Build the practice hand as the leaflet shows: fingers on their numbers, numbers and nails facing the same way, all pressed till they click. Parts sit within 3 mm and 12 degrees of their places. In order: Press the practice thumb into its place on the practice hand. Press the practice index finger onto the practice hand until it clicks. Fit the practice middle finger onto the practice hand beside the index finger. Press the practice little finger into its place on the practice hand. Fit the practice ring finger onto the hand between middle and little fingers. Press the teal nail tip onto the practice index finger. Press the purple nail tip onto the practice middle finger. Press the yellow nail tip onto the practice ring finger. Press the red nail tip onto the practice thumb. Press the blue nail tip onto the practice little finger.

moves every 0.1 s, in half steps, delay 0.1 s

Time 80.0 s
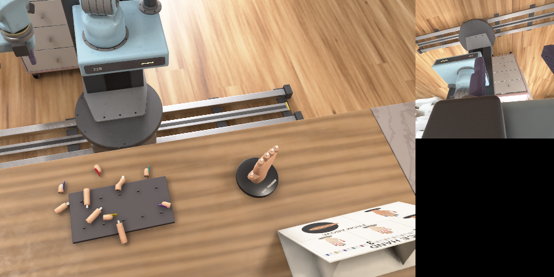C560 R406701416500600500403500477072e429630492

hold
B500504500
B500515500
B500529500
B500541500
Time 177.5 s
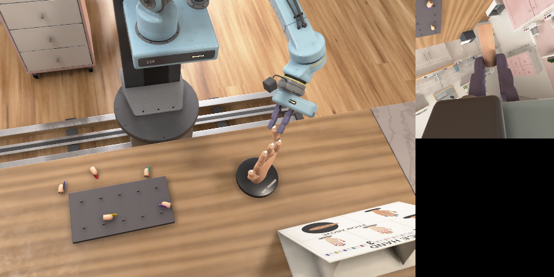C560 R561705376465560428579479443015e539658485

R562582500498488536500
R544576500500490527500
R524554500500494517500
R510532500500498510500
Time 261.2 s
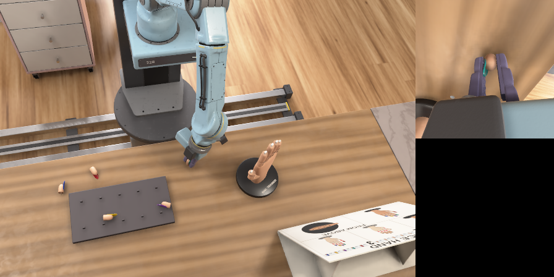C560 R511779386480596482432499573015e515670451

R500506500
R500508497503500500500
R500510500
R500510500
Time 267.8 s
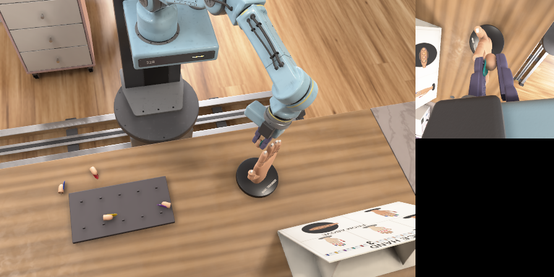C560 R556721374482596480427501569015e528672457

hold
hold
hold
R485502503
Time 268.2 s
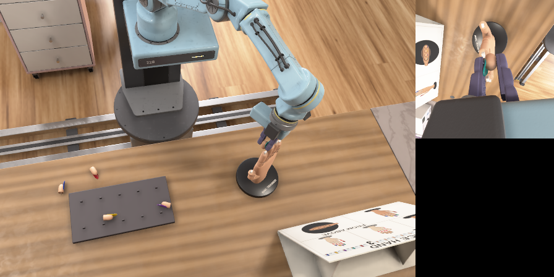C560 R558721373482596479427501569015e529675456

R469506508
R444518515500502500500
R429536521501502502500
R419554524501502502500
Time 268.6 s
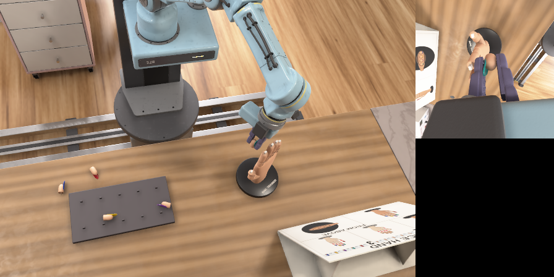C560 R550725375482596480428501569015e525668459

R411572524
R413584523500504500500e464474504
R418592522e468488493
R426596521501502502500
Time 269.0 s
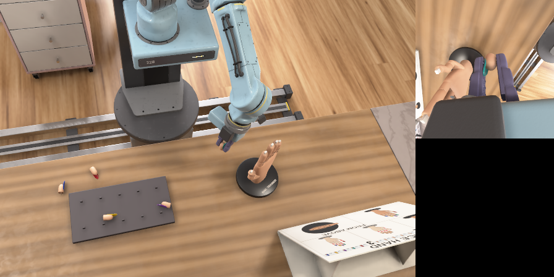C560 R531741381481596480429501571015e518659462

R432602522501504502500
R441602518
R447606516
R461592511501502502500
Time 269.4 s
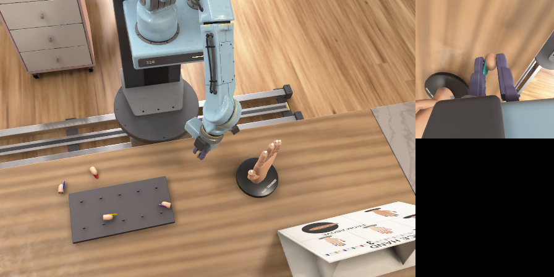C560 R517763385480596481431500572015e515662458

R473578507
R488550504500502500500
R494528502
R498510501
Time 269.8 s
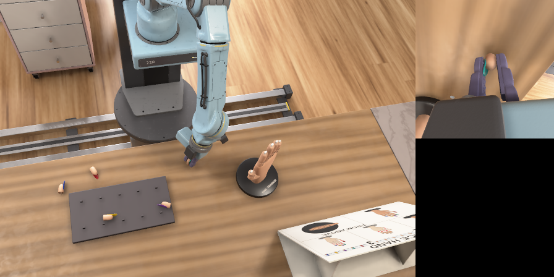C560 R512778386479596482432499573015e515669452

hold
R500500500
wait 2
R500502500503500500500
R500506500504500499500
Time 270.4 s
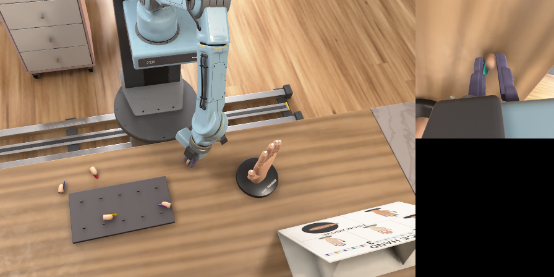C560 R511779386479596482432499573015e516670451

R500508500
R500510500
R500510500
R500510500
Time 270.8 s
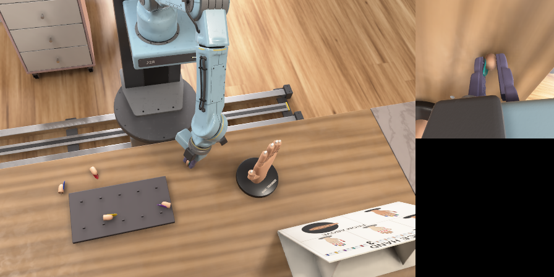C560 R511780386479596483432498573015e515671450

R500500500
hold
hold
hold
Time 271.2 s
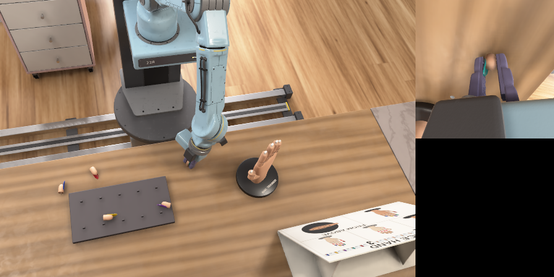C560 R511781386479596483432498573015e515671450

hold
hold
R500500500500500500510
R500500500500500500509
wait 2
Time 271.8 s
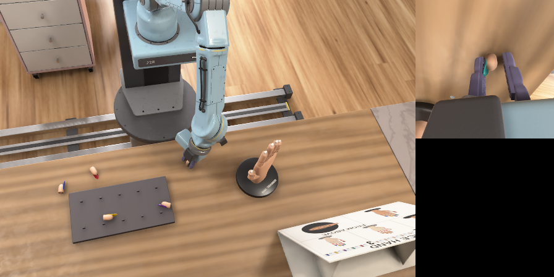C560 R511781386479596483432498573024e515671450

R502500499
R502500496
R504498495
R503488498
R502476499
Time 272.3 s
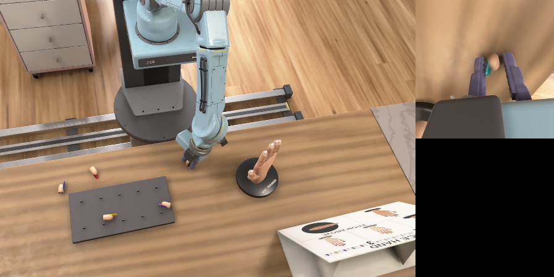C560 R512781386479596483432498573024e515671450

R500464500
R498458501499498498500
R498464501496498498500
R498476501496498498500
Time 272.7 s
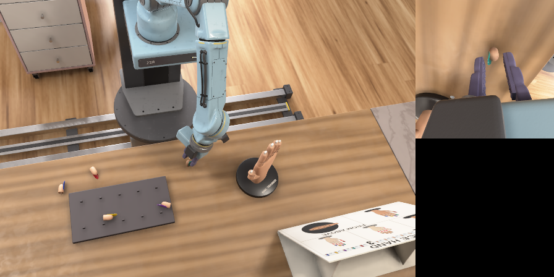C560 R512774386480596483431499573024e514667453

hold
hold
R500500500
hold
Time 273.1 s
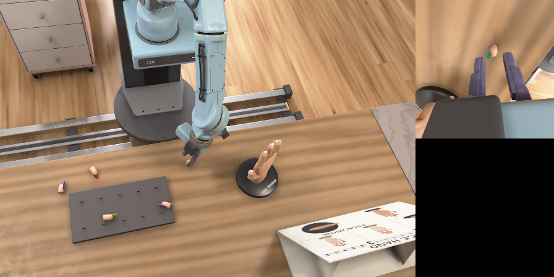C560 R512770386481596481431501572024e513665455

R500500500
R500506500
R500514500500502500500
R502528499
R502536499499502498500
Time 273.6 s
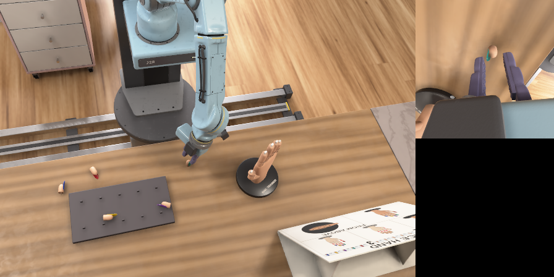C560 R512772386481596481431500573024e513666454

R500538500
R498530501500500500500
R498520501
R498510501
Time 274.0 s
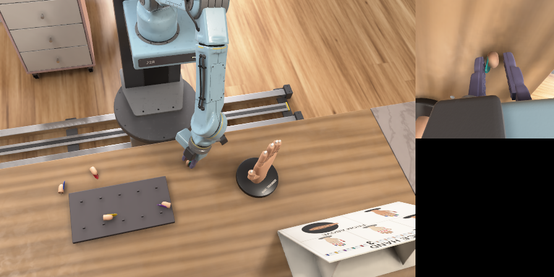C560 R512780386481596481432501573024e515670451

R498504501
hold
hold
R500500500500500500476
hold
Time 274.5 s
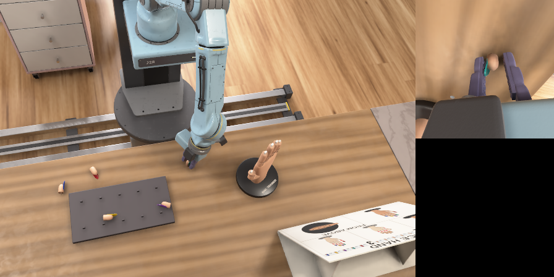C560 R512781386481596481432501573024e515671451

hold
hold
hold
R500498500
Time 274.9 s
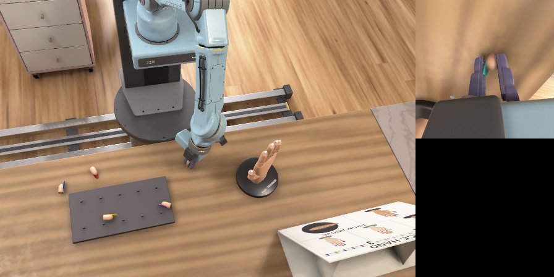C560 R512781386481596481432501573015e515671451

R502492499
R509476499
R518458494
R533438491500498500500
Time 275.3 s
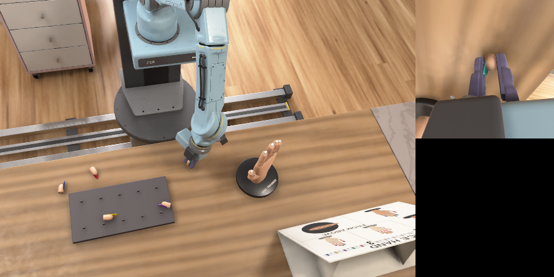C560 R512778386481596481432501573015e515669452

R545424487
R556414485500498500500
R562406483
R564404483498498501500
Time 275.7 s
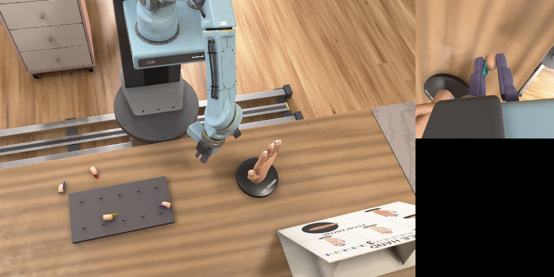C560 R522762383481596481431501572015e516664457

R566404482498496501500
R565410481
R566410479500498500500
R572412480500496500500
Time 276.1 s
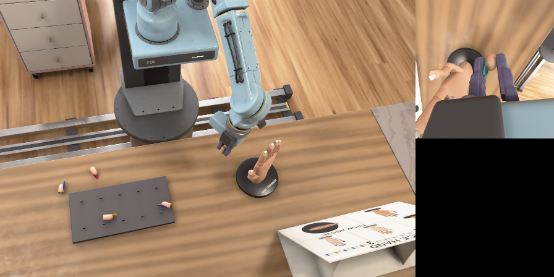C560 R536741379481596480429501571015e520662461

R574420479
R569438480500498500500
R562458483
R542480487
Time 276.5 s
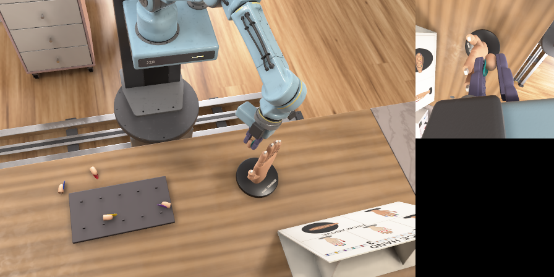C560 R552724375482596480428501569015e526668459

R527496490500498500500
R514504495
hold
hold
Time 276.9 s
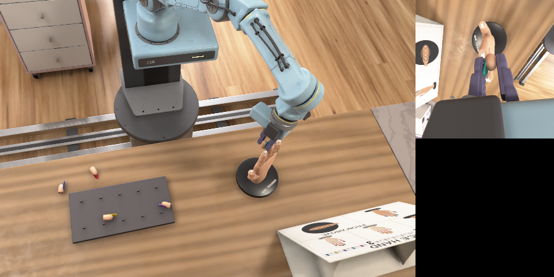C560 R558721373482596480427501568015e529675456

R497500500
R485502503
R469508508
R446520514500502500500
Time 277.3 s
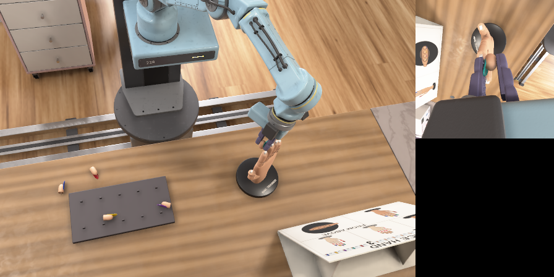C560 R556722374482596479427501568015e528673456

R428534520
R414554525501504502500
R410572525
R414586525501502502500
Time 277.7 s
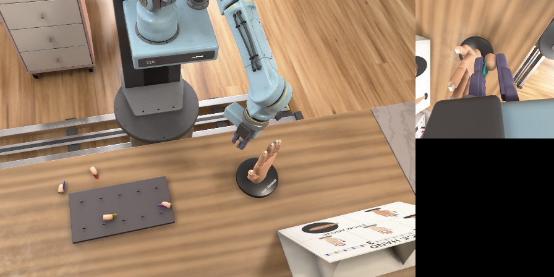C560 R540731378481596480429500570015e522663462

R420590523500504500500e469488495
R426596521501504502500
R431600520
R441602518500502500500
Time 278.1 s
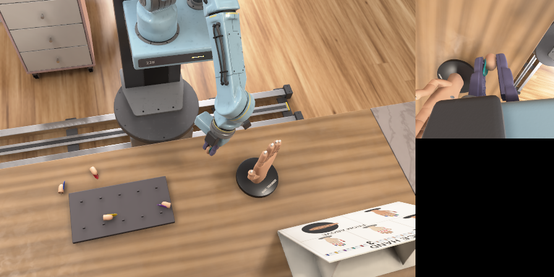C560 R523752383480596481430499571015e516660461

R446606514500504500500
R461592511
R471578508501502502500
R486550505
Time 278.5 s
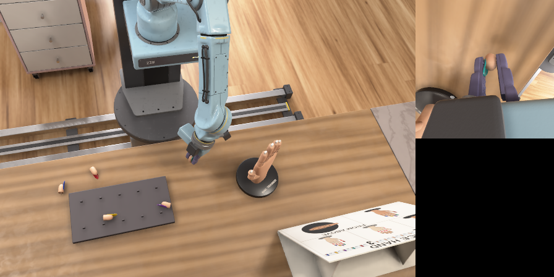C560 R512773386479596481431499573015e515666454

R494530502
R500510500
R500502500
R500500500
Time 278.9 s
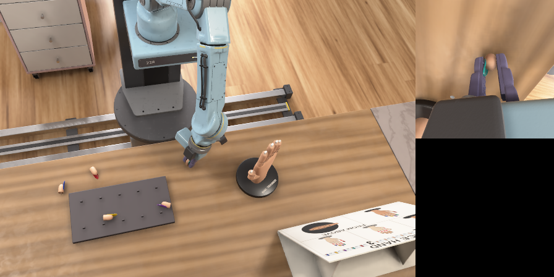C560 R511779386479596482432499573015e516670452

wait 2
R500502500502500499500
R500506500504500499500
R500508500
R500510500
R500510500
